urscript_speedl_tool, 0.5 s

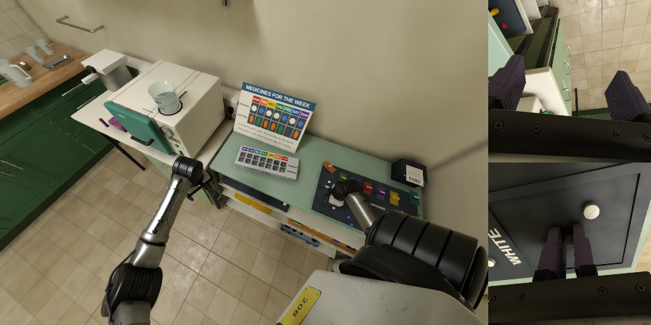R 432 813 248, 0 100 0, -42 0 -91, 13. L -180 638 245, 0 100 0, -74 0 -67, 94. Base. Camera 1715, 0 87 50, 100 0 0

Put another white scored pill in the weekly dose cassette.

speedl(in_tool([-0.013, -0.001, -0.048, 0.00, 0.00, 0.00]), a=5) # right
rq_move(233) # right
speedl(in_tool([0.000, 0.000, 0.000, 0.00, 0.00, 0.00]), a=5) # left
rq_move(0) # left
set_base([0.000, 0.000, 0.000])
